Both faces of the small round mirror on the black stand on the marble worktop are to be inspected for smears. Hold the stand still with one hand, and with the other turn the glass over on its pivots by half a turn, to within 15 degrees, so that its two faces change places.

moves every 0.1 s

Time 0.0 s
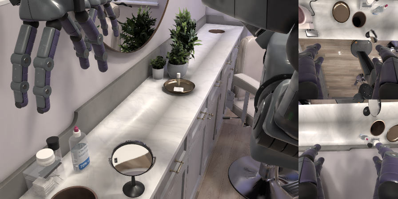C529 R455569487500600500462500408151t522413676i522587676m478587676r478413676e556522517 L463555369500600500538500592151t522588676i522412676m478412676r478588676e545515307

hold
R500498500 L500497500
R500492500e500492500 L500491500e500492500
R500483500e500483500 L500484500e500483500
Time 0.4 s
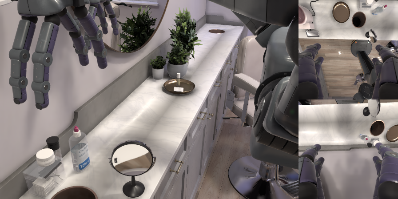C529 R455566487500600500462500408151t522413676i522587676m478587676r478413676e555521516 L462552369500600500538500592151t522588676i522412676m478412676r478588676e545513307

R501477500e500479500 L501478500e500479500
R501475500e500479499 L502475500e500479501
R501476500e500479499 L501476500e500479501
R500479500e500479500 L500479500e500479501
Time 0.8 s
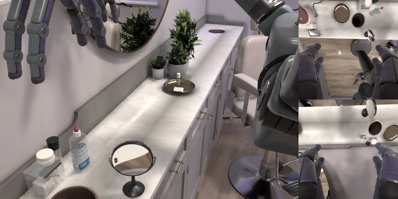C529 R455555487500600500462500408151t522413676i522587676m478587676r478413676e555512516 L463541369500600500538500592151t522588676i522412676m478412676r478588676e545504307

R500480500e500480500 L499480500e500479500
R500481500e500480500 L499480500e500480500
R500481500e500480500 L500481500e500481500
R500482500e500481501 L501482500e500481499
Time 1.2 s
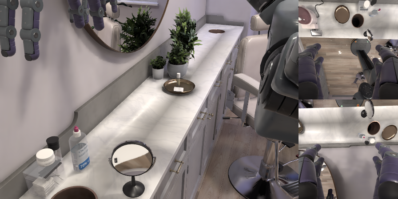C529 R455547487500600500462500408151t522413676i522587676m478587676r478413676e555502516 L463532369500600500538500592151t522588676i522412676m478412676r478588676e545494307

R501486500e501481502 L501486500e500482498
R501493500e501488502 L500493500e500489498
hold
R499500501
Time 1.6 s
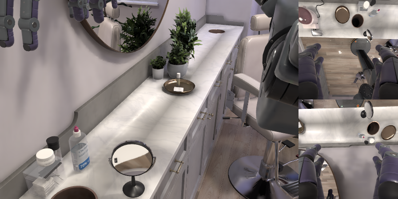C529 R456544487500600500462500408151t522413676i522587676m478587676r478413676e556497517 L463530369500600500538500592151t522588676i522412676m478412676r478588676e545490307

hold
hold
hold
Le495506496
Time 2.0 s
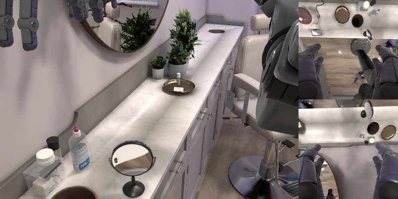C529 R455544487500600500462500408151t522413676i522587676m478587676r478413676e556497517 L463530369500600500538500592151t522588676i522412676m478412676r478588676e545490307

L501500501e488514491
Le484517490
Le484517491
Le485517492
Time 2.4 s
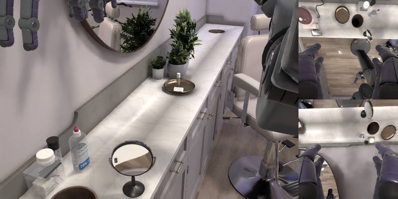C529 R455544487500600500462500408151t522413676i522587676m478587676r478413676e556497517 L463530369500600500538500592151t522588676i522412676m478412676r478588676e539496302

Le485517493
L501499500e485516494
Lt500498500i500502500m500502500r500498500e486515495
L496505500500500502500t500490500i500510500m500510500r500490500
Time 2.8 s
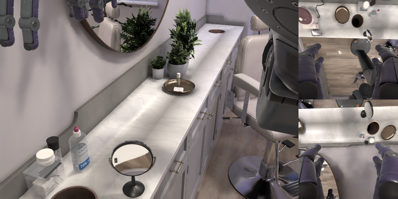C529 R455544487500600500462500408151t522413676i522587676m478587676r478413676e556497517 L462530369499600500538500592151t522586676i522414676m478414676r478586676e532504300

L490512500500501504500t500488500i500512500m500512500r500488500e495511496
L484519501501502507500t500490500i500511500m500511500r500489500
L478527501501502510500t500493500i500511500m500511500r500489500
L473534500501503512500t500495500i500511500m500511500r500489500
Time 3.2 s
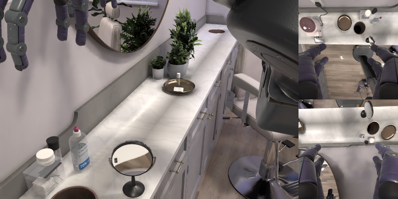C529 R455544487500600500462500408151t522413676i522587676m478587676r478413676e556498516 L455538369490599501540503592126t522573676i522428676m478428676r478572676e530510297

L470538500501504514500t500495500i500511500m500511500r500489500
L470541502502505515500t500494500i500511500m500511500r500489500
L470542503503506516500t500492500i500511500m500511500r500489500
L474540505503507515500t500492500i500511500m500511500r500489500
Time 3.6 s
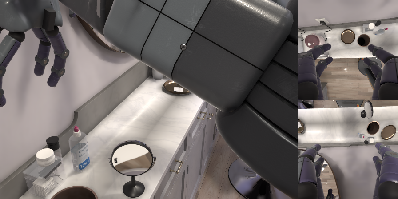C529 R455544487500600500462500408151t522413676i522587676m478587676r478413676e556498516 L439558370466594506546511588101t522564676i522444676m478444676r478556676e529524291

L480535507502507514500t500491500i500511500m500511500r500488500
L483532508502506513500t500491500i500511500m500511500r500489500
L487528510503506511500t500491500i500505500m500505500r500495500e489569498
L491525511503506510500t500491500i500505500m500505500r500496500e492568503
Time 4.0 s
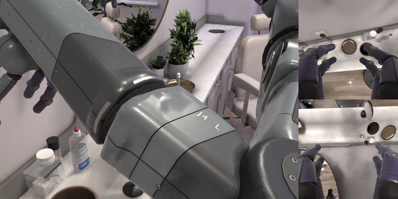C529 R455544487500600500462500408151t522413676i522587676m478587676r478413676e556498517 L432572374451586513552517584079t522552676i522454676m478454676r478546676e525549287

L492524510503505509500t500490500e500558503
L493525511504505510500t500497499i500508499m500508499r500492499e506557506
L495528515505506512500t500487497i500523495m500523495r500477495
L498531518505507512500t500495499i500506499m500506499r500494499
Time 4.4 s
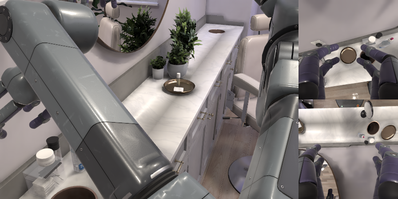C529 R455544487500600500462500408151t522413676i522587676m478587676r478413676e556497517 L428582379441578522556520581060t522544675i522464675m478464675r478536675e527576290

L503533522507508513500t500500501i500492501m500492501r500508501
L507533525509508514500
L513531526510507514500
L518528527512507513500
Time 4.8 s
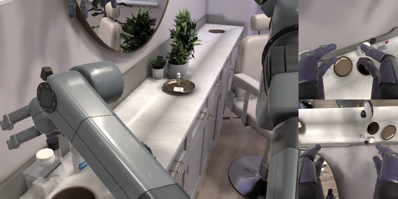C529 R455544487500600500462500408151t522413676i522587676m478587676r478413676e555497517 L430596390430561538561522576067t522543676i522457676m478457676r478543676e543600295

L523525528513506512500m500499500r500501500
L527522527514505512500
L531519525515504511500
L534517523516502510500
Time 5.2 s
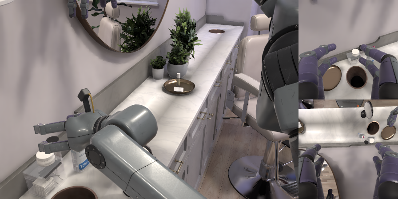C529 R455544487500600500462500408151t522413676i522587676m478587676r478413676e555497517 L443606404424535555563517576068t522544676i522456676m478456676r478544676e569612302

L537514519517500509500
L539512516517499507500
L540511512517497506500
L540510507517495505500
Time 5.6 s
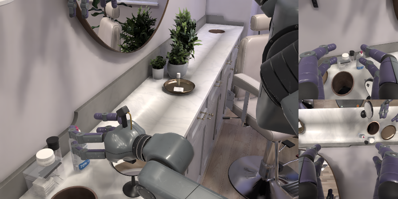C529 R455544487500600500462500408151t522413676i522587676m478587676r478413676e555497517 L460610410419511557558504581068t522544676i522456676m478456676r478544676e595610307

L540510502517493503500
L540510498516491502500
L540512494514489500500e540474507
L537513491512489499500e533474506
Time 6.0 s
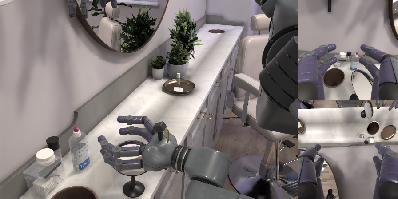C529 R455544487500600500462500408151t522413676i522587676m478587676r478413676e555497517 L478614408411498545544486588068t522544676i522456676m478456676r478544676e615599311

L526512492508491498500e522481504
L516509495505494498500e509489499
L512508496504496498500e498491491
L512506496503496499500e478492474
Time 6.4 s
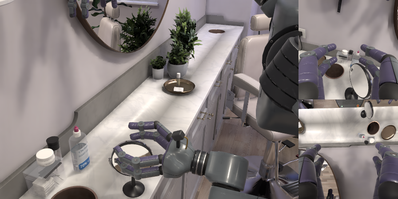C529 R455544487500600500462500408151t522413676i522587676m478587676r478413676e556497517 L485617405407497536536478591068t522544676i522456676m478456676r478544676e621593310

L513508495502495498500e465492466
L514511493502494497500e469494474
L522517489501490495500e474494479
L533525485500487492500e480494485
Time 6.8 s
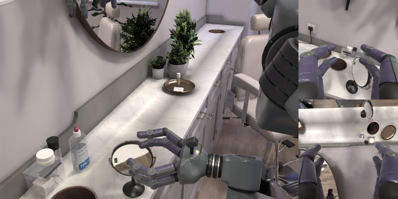C529 R455544487500600500462500408151t522413676i522587676m478587676r478413676e556498516 L492622401404501526525474593068t522544676i522456676m478456676r478544676e608589297

L538531485497486490500e492497494
L537533488494487489500e500503502
L533534494492490487500e497509503
L529535499490494486500e491514502
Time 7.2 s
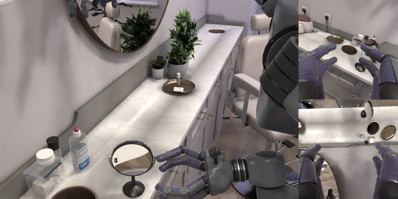C529 R456544487500600500462500408151t522413676i522587676m478587676r478413676e556497517 L510639395403522506502481598068t522544676i522456676m478456676r478544676e605589296

L523534505489498486500e490517504
L517534510488501485500e491519507
L512531516489503485500e489523509
L508528521491504485500e483527510
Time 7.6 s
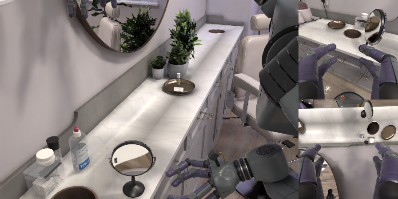C529 R455544487500600500462500408151t522413676i522587676m478587676r478413676e556497516 L517653399409541502501496600068t522544676i522456676m478456676r478544676e600597298

L503518520495504488500e466526504
L500510514498504492500e447521497
L498508509499503493500e444516497
L498507508499502494500e451513502
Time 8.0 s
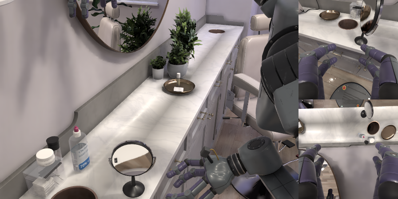C529 R455544487500600500462500408151t522413676i522587676m478587676r478413676e556498517 L517660407416554505507501600068t522544676i522456676m478456676r478544676e580607299

L499506510498502494500e457512505
L500506511498503494500e460510507
L499506513499503494500e459508508
L497506516500504492500e457507511
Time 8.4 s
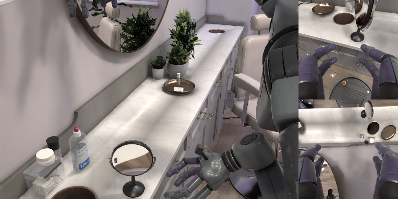C529 R455544487500600500462500408151t522413676i522587676m478587676r478413676e556497517 L518663411420560507510503599068t522544676i522456676m478456676r478544676e561612302

L495505519500504491500e458506513
L495504519500504492500e463505514
L496502518500504492500e469502512
L498500514501503494500e478500508
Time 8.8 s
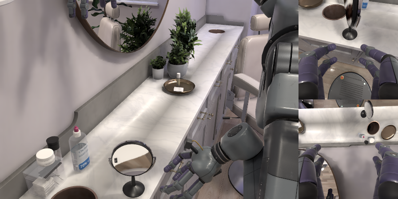C529 R455544487500600500462500408151t522413676i522587676m478587676r478413676e556497517 L515665420429569512517501598068t522544676i522456676m478456676r478544676e545615307

L500499507501502497500e489499503
hold
hold
hold
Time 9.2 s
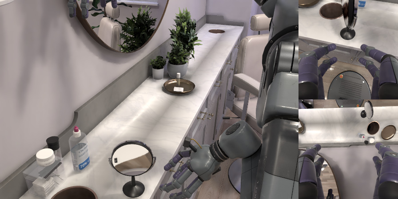C529 R455544487500600500462500408151t522413676i522587676m478587676r478413676e556497517 L516665421430571513518500598068t522544676i522456676m478456676r478544676e542614308

Rt500505502i500498501m500498501r500502501
Rt500536511i500487506m500487506r500513506
Rt500574510i500461511m500461511r500539511
Rt500602493i500436510m500436510r500564510 L500500500
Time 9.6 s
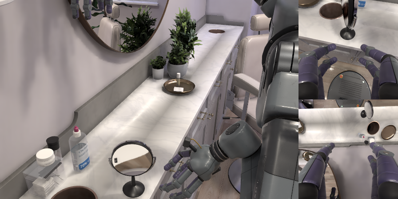C529 R455544487500600500462500408076t522468688i522564685m478564685r478436685e556497517 L516665421430571513519500598068t522544676i522456676m478456676r478544676e542614308

Rt500596472i500439504m500439504r500561504
Rt500558474i500460500m500460500r500540500
Rm500483499r500517499
Rt499517488i500489500m500499500r500501500
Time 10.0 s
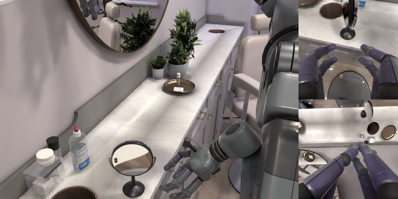C529 R455544487500600500462500408000t522526673i522538689m478515687r478485687e556497517 L515665421430571513518500598068t522544676i522456676m478456676r478544676e542614308

Rt496507494i500475491m500496493r500504493
Rt486492499i500470473m500493474r500507474
Rt483479502i500473450m500496453r500504453
Rt484477501i500484448m500505453r500495453
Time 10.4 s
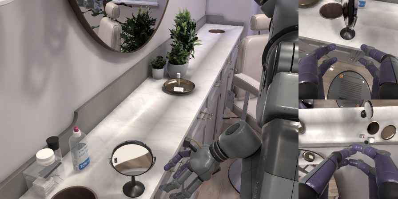C529 R455544487500600500462500408000t509516674i522521670m478508663r478492663e556497517 L515665421430571513518500598068t522544676i522456676m478456676r478544676e542614308

Rt494486501m500502469r500498469
Rt495492500i500505490m500503490r500497490
Ri500502496m500503496r500497496
Rt498498500i500500497m500503497r500497497
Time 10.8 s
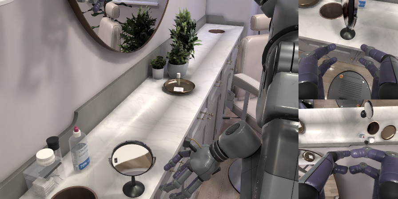C529 R455544487500600500462500408000t500498675i522515633m478512632r478488632e556497517 L515665421430571513518500598068t522544676i522456676m478456676r478544676e542614308

R501503497500499500500t500498501 L495501501500500502500
R504507491500496500500t500497502 L486503503501500507500
R506513484500492500500t500501500 L476505504503500511500
R509519477500488500500i500499499 L469507504503499513500
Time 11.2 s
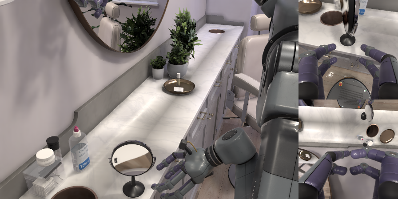C529 R457547483500600500468500405000t500497677i522514631m478513630r478487630e556498517 L509666422424563514518500598068t522544676i522456676m478456676r478544676e541614309

R511524471500486500500t500503499 L467508505503499514500
R512527467500484500500 L468507506503500514500
R513529466500483500500 L471507505502500511500
R513529466499482500500 L476506504502500508500
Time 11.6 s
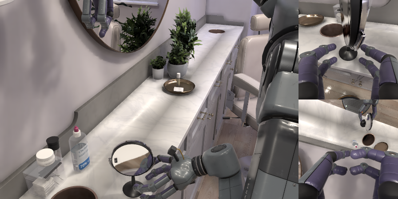C529 R463561467500600501495501400000t500500676i522514630m478513630r478487630e556499519 L493669425412545515517500599068t522544676i522456676m478456676r478544676e537616312

R513529466499482500500 L482505504502500507500t500495500i500505500m500505500r500495500
R513529467500482500500 L487504503501500505500
R513529467500482500500 L492503501t500495500i500505500m500505500r500495500
R513528467499483500500e492505495 L496501500500501501500t500495500i500505500m500505500r500495500
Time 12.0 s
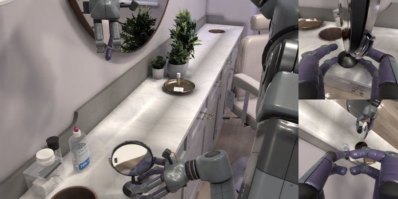C529 R469574452500600500523501403000t500500676i522514630m478513630r478487630e553502518 L488670426409539516517500599058t522538676i522461676m478460676r478539676e536616314

R513529469499483499500e491505494 Lt500494500i500505500m500500501r500495500
R512529471500482500500 Lt500494500i500505500m500499500r500501500
R511528472500482500500 L500501500t500494500i500505500m500499500r500501500
R510528473499483500500 Lt500494500i500505500
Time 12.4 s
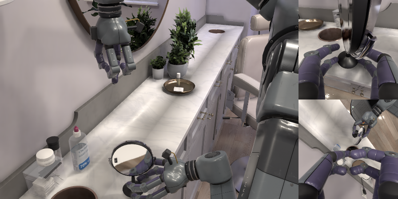C529 R475587439500600501549500413000t500500676i522514630m478513630r478487630e548504515 L488670426409539516517500598044t522531676i522467676m478460676r478539676e536616313

R510528474499483500500 Lt500494500i500505500
R510528475499483500500 Lt500494500i500505500
R509528476500482500500 Lt500494500i500505500
R509527479500482500500 Lt500494500i500505500
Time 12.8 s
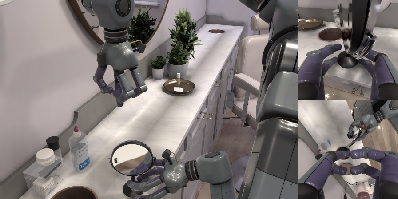C529 R479600428500600501571500430000t500500676i522514630m478513630r478487630e542510511 L488670426409539516517500598030t522523676i522473676m478460676r478539676e536616313

R508527480499483500500 Lt500494500i500505500
R507527482499483500500 Lt500494500i500505500
R507526484500482501500 Lt500494500i500505500
R506525486500482501500 Lt500494500i500505500
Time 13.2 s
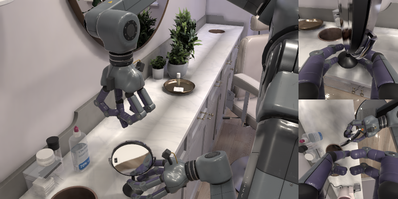C529 R482612420500600500588500452000t500500676i522514630m478513630r478487630e537515507 L488670426409539516517500598017t522515676i522479676m478460676r478539676e536616313

R506526488500483500500 Lt500494500i500505500
R505526490500483500500 Lt500494500i500505500
R503524492499483500500 Lt500500499i500505500
R502523495499484500500 Li500505500
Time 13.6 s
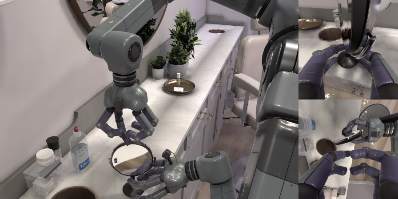C529 R484623416500600500597500477000t500500676i522514630m478513630r478487630e533522504 L488670426409539516518500598008t522512676i522485676m478459676r478539676e536616313

R502520498500486500500e496508497 Li500505500
R502517499500488501500 Li500505500
R501512499500491501500 Lt500497499i500504498m500505499r500495499
R501509500500493500500 Lt500493498i500509496m500511498r500489498
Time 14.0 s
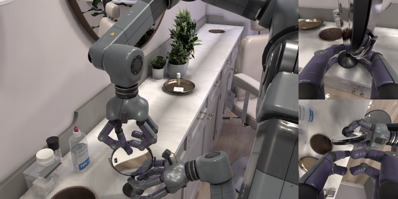C529 R485630415500600500600500494000t500500676i522514630m478513630r478487630e531525503 L488670426409539516517500598006t522513676i522487676m478461676r478539676e536616313

R500506501500495500500 Lt500490496i500513494m500515497r500485497
hold
Li500513494m500512498
hold
hold
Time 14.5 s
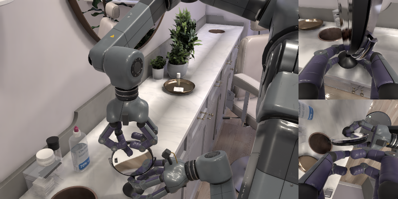C529 R485631416500600500600500497000t500500676i522514630m478513630r478487630e531526503 L488670426409539516517500598004t522511675i522488676m478462675r478537675e536616313

R500500505
R500500510
R499499516498500500500
R499498520497500500500
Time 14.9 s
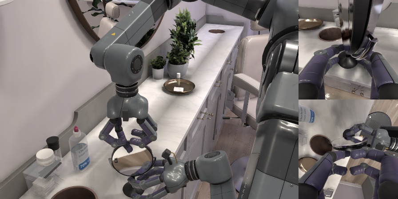C529 R484631421500600499600500497000t500500676i522514630m478513630r478487630e533526507 L488670426410539516518500598004t522511675i522488676m478462675r478537675e535616313

R500500522496500500500
R500502521494500499500
R499504521493500499500
R499506521492500499500
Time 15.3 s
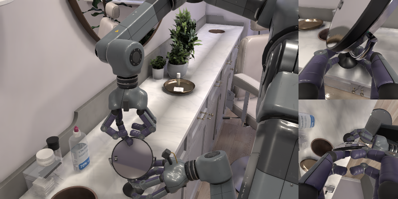C529 R484632430501599489600499497000t500500676i522514630m478513630r478487630e538529519 L488670426410539516518500598004t522511675i522488676m478462675r478537675e535616313

R499509519491500500500
R500512518490500500500
R500515516490500499500
R499518513489500499500t501501501
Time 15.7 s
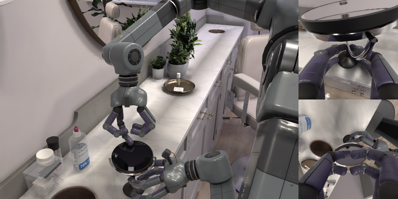C529 R484638437502597474600497497000t500500676i522514630m478513630r478487630e545538531 L488670426410539516518500598004t522511675i522488676m478462675r478537675e535616313

R499519509487500500500
R500520506485501500500
R500521502485500499500
R500521499484500499500
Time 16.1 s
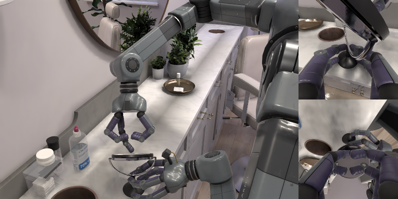C529 R483647438503588453600495498000t501501677i522514630m478513630r478487630e551552539 L488670426410539516518500598004t522511675i522488676m478462675r478537675e535616313

R500519496483500500500t500499500
R500517494483501500500
R501513493486501500500t499499499
R500510494488501500500
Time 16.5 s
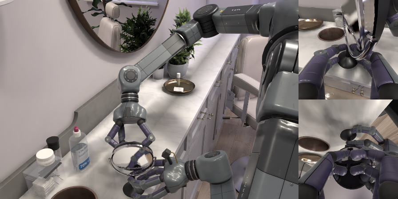C529 R484653435504577436600494499000t501500676i522514630m478513630r478487630e558568543 L488670426410540516518500598004t522511675i522488676m478462675r478537675e535616313

R500507495491500500500
R500505496494500500500
R500501497496500501500
hold
